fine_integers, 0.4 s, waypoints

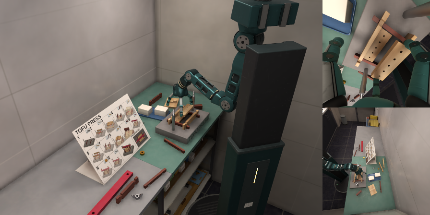R 375 209 129, -1 -3 -100, -69 -72 3, 148, tips 0 -89 150, 68 40 151, -69 40 151. Base. Camera -968 651 1001, 83 -20 -53, -24 -97 -1
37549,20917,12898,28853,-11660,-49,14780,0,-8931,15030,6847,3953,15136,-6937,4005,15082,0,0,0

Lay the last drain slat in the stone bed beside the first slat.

37940,20725,10672,28747,-12206,27,13426,0,-8938,15026,5171,2967,15516,-5179,3029,15468,0,0,2
